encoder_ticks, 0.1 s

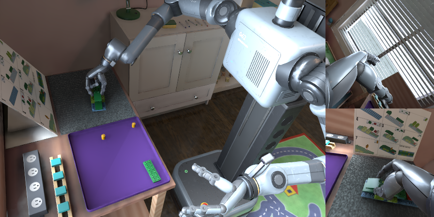R joints 33 78 -61 101 49 -33 78, 600 -346 72, 2 35 -94, 94 -34 -11, 13, tips 16 26 123, 25 67 124, 6 45 64, -14 43 56. L joints -31 33 1 130 -25 -11 150, 498 320 296, 78 -62 2, -62 -78 8, 96, tips 17 13 122, 29 -106 123, 6 -107 125, -18 -107 121. Torso joints 646. Base. Camera 732 543 849, -34 -63 -70, -92 38 10
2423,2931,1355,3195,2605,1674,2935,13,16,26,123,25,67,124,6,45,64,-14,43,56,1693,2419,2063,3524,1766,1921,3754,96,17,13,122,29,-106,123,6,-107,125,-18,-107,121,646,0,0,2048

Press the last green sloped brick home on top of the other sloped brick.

2422,2931,1355,3196,2604,1673,2936,0,24,57,112,23,39,112,6,45,64,-14,43,57,1693,2419,2062,3524,1766,1921,3754,96,17,13,122,29,-106,124,6,-107,125,-18,-107,121,646,0,0,2048
